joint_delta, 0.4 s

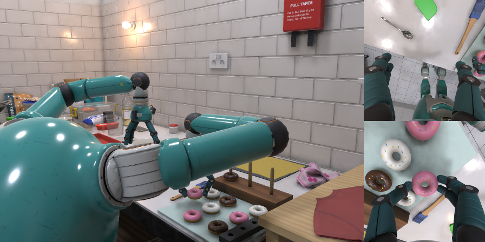R joints 116 63 -76 111 95 -86 -45, 482 -118 813, 1 2 -100, -50 87 1, 48, tips 0 -33 145, 12 32 146, -12 32 146. L joints 131 64 -76 100 -72 97 -24, 509 134 940, 0 0 -100, 0 -100 0, 126, tips 0 75 145, 12 -74 147, -12 -74 147. Torso joints 326. Base. Camera -360 -654 1246, 81 56 -19, 57 -82 -2

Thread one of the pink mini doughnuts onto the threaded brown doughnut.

R539502530444546446456485t500503499i500498500m500498500
